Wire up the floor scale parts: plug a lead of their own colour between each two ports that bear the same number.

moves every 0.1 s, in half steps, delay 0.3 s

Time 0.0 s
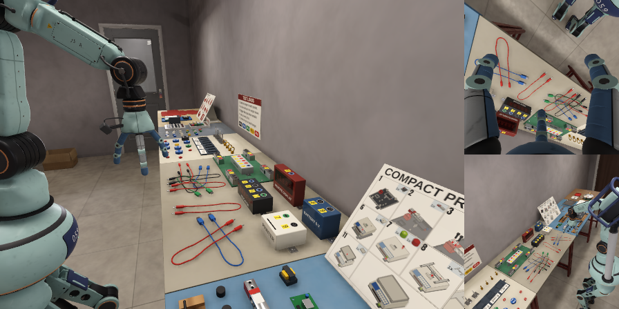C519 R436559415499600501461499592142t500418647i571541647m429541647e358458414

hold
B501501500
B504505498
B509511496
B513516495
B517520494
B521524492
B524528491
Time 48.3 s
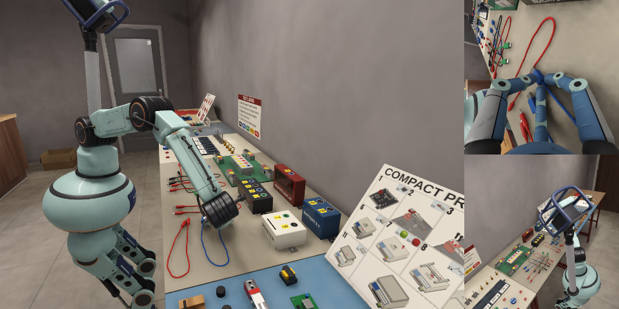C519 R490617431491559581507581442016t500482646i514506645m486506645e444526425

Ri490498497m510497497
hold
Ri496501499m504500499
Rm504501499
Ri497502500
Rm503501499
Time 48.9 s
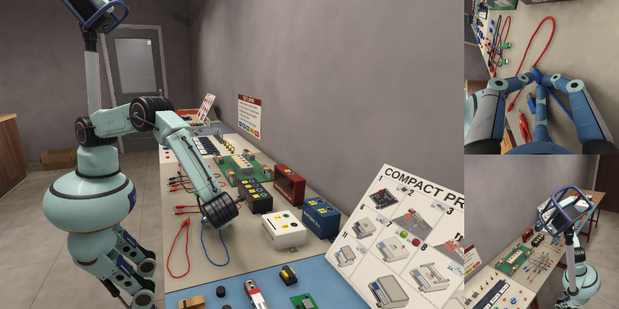C519 R490617431491559581507581442012t500478646i509504645m491504645e444527425

hold
Rm504500499
Rm505500498
Rm507499498
hold
Rm508498497
R500500500
R500490500i496502499m507499497
R500476500
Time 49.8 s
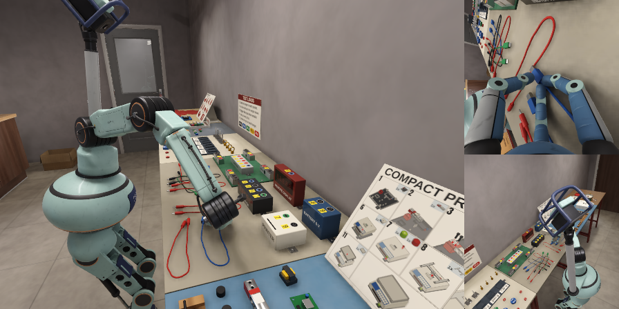C519 R490617431491559581507581442011t500478646i510504645m492503645e444526425

R500452500i495500498
R500438500i493499497m507498497
R500454500i492498497
hold
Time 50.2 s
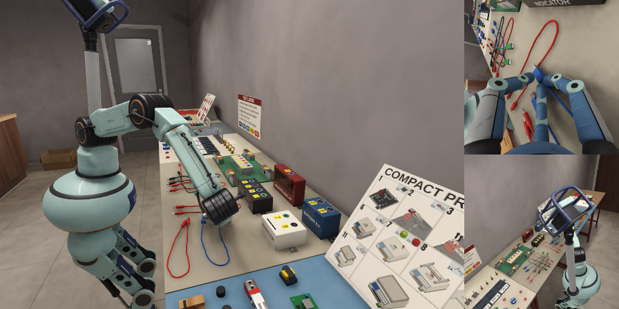C519 R490612431491559581507581442011t500478646i510506646m494503645e443522426

Ri491497496
Rm507499497
hold
R500496500
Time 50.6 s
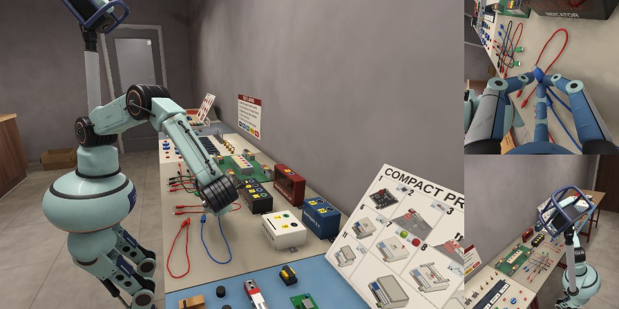C519 R490606431491559580507581442010t500478646i509505646m494503645e442518427

R504478502498500498500
R506458504497498492500
R511448511493496481500
R517448515490494473500
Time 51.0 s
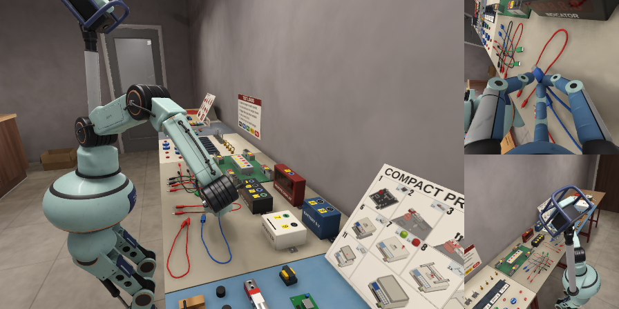C519 R490604432491559580507581441010t500478646i509505646m494502645e442517428

R517456515488492469500
R515466513488490469500
R515474513488490469500
R517478513488490469500
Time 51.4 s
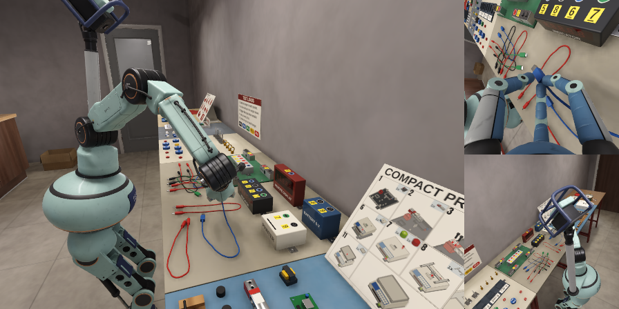C519 R493594434500565576524573437010t500478646i509505646m494502645e438504433

R515480513488490469500
R515482513486490471500
R515484513486488471500
R515486513484488471500
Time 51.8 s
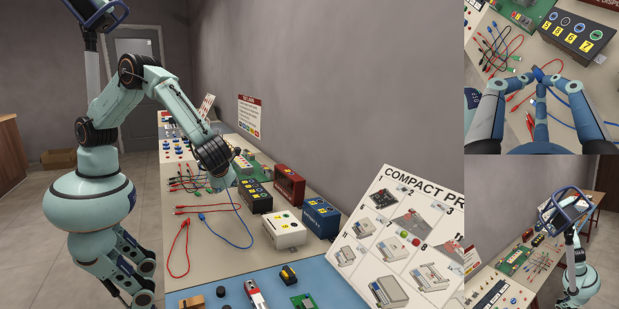C519 R497589437511571570545559433010t500478646i509505646m494502645e434495438

R513486513484488473500
R513486513484488473500
R515488511482486473500
R515490513480486474500
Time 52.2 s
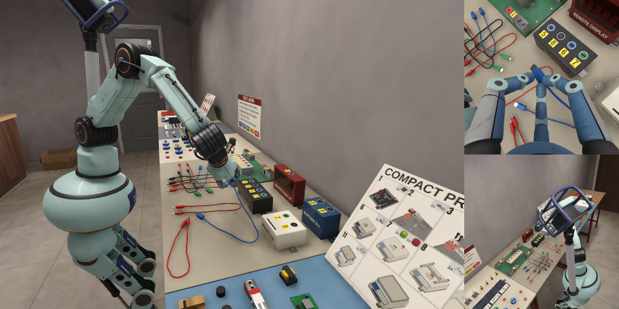C519 R500585440521575563562539432008t500478646i507504645m494503645e431488444

R515490515480486476500
R515490513480486476500
R513492511480486476500
R513492513480484476500
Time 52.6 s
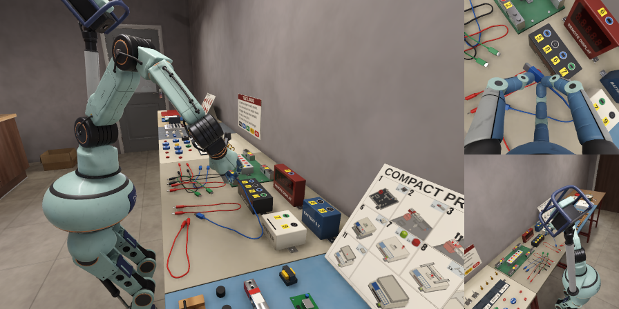C519 R504583443530578554575516435008t500478646i507503645m494503645e428483449

R513492513480484478500
R515492513477484480500
R515494513475484480500
R515494513475484480500
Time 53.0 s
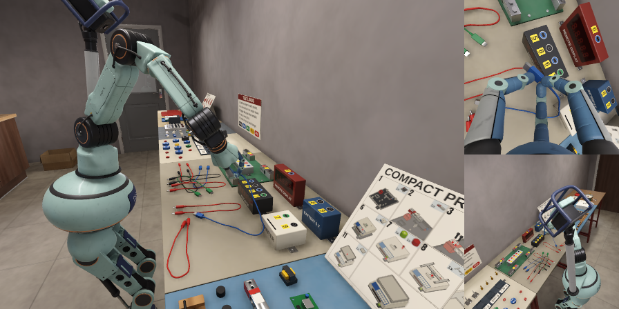C519 R507582445539580546582492444008t500478646i507503645m494503645e425479454

R515494513477484482500
R515496513477482482500
R515496513475482482500
R515496513473482484500
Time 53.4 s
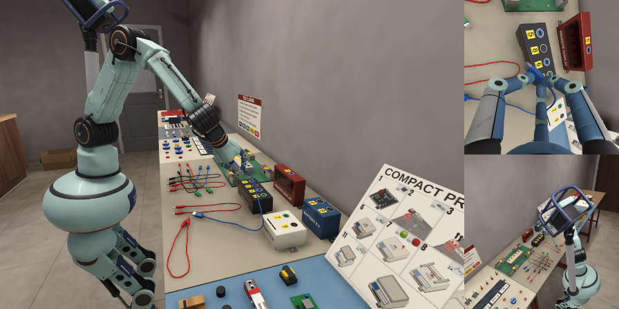C519 R511580448546581536586471458008t500478646i507503645m494503645e423476459

R517498513473482486500
R517500515475482486500
R517500515475482488500
R517500515473482488500
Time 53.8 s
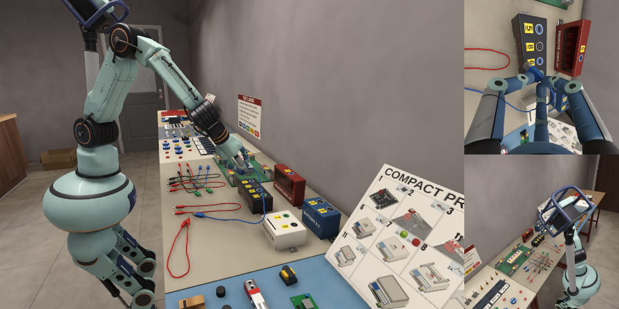C519 R515580451551581527586453478008t500478646i507503645m494503645e422474463

R517502515473482488500
R517506515473482490500
R519512515473482492500
R521518516474482494500
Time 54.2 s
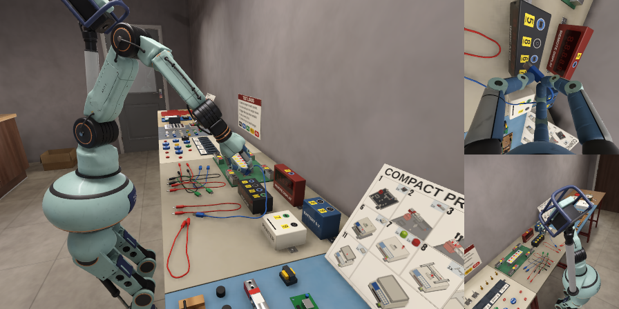C519 R519580454556581518582443500008t500478646i507503645m494503645e421473466

R517526515482488497500
R513530511492494499500
R506520504498498502500
R502506500
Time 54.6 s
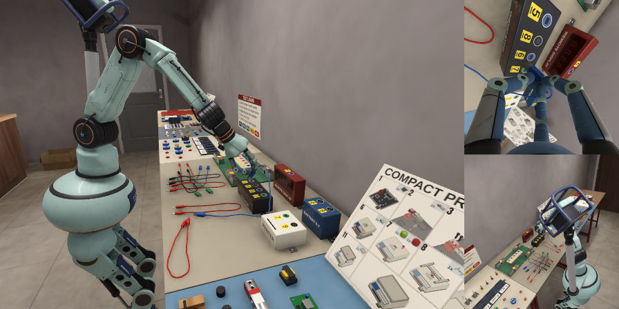C519 R523584457558581510578441520008t500478646i507503645m494503645e425475469

hold
hold
hold
hold
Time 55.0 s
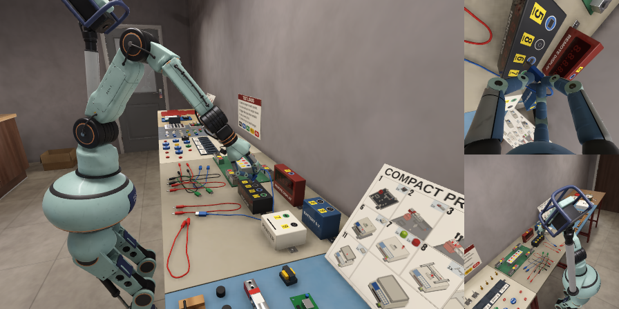C519 R524587457558581510578442522008t500478646i507503645m494503645e426477469

hold
hold
hold
hold
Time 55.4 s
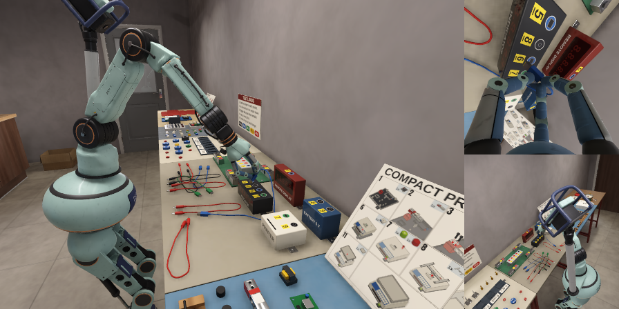C519 R524587457558581510578442522008t500478646i507503645m494503645e426477469

hold
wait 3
R500490500
R500478500
R496466496500500498500
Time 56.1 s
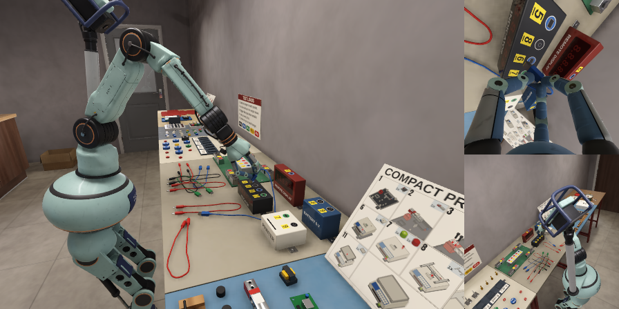C519 R524587457558581510578442522008t500478646i507503645m494503645e426477469

R489460487498498496500
R475464464496494502500
R462476443493488512500
R458492439491484519500
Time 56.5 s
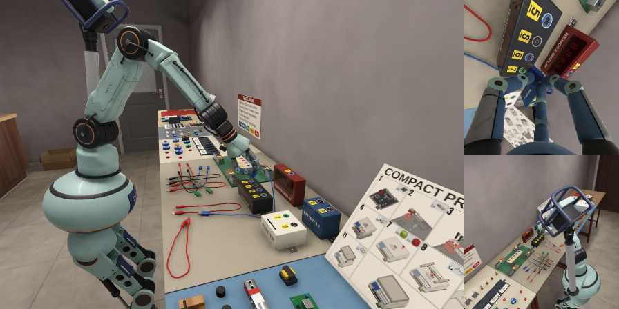C519 R523581457558581510578441522008t500478646i507503645m494503645e422473469

R460508443490482525500
R466518447490484527500
R469522452488486527500
R471524456486486529500
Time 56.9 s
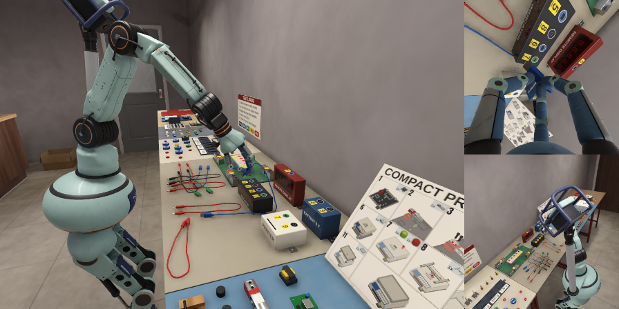C519 R515577445549586511580450533008t500478646i507503645m494503645e419472465

R473524460486486529500
R477524464486488527500
R477526464484490527500
R476528466484490529500
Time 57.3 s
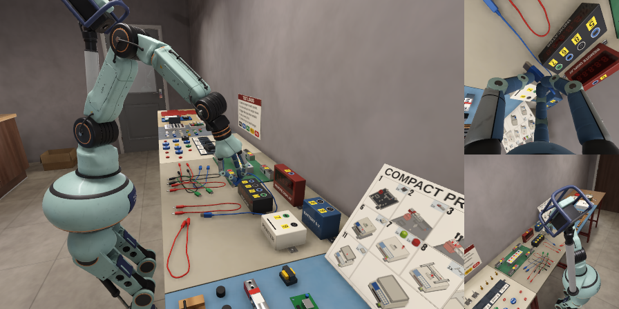C519 R507582435529596507584472546008t500478646i507503645m494503645e424476461

R478530468482490529500
R480532468482492527500
R478532468482492527500
R478534470482492527500
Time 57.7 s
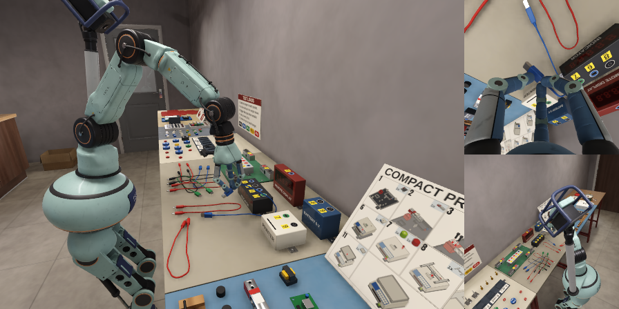C519 R501588426508600497583495555008t500478646i507503645m494503645e430481459

R480538470482492529500
R480542470482494529500
R480548468482494527500
R478562468482494525500
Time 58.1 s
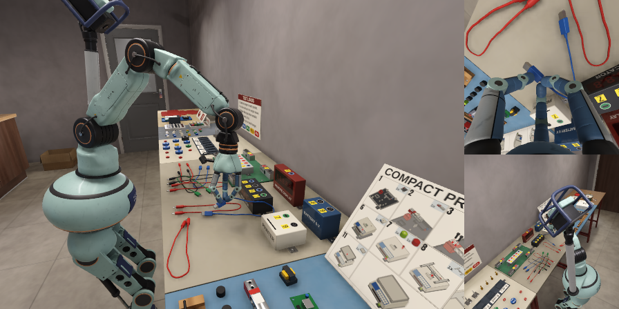C519 R496596419488598483578520559008t500478646i507503645m494503645e437489458

R478572470486496523500
R487562481493498518500
R495544492497500508500
R496522498
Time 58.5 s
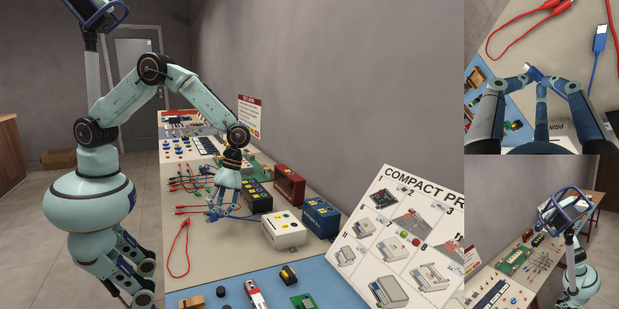C519 R490608412469590470569543558008t500478646i507503645m494503645e446501455

R498506500500500500500
R500500500
hold
Ri495499498m505499498
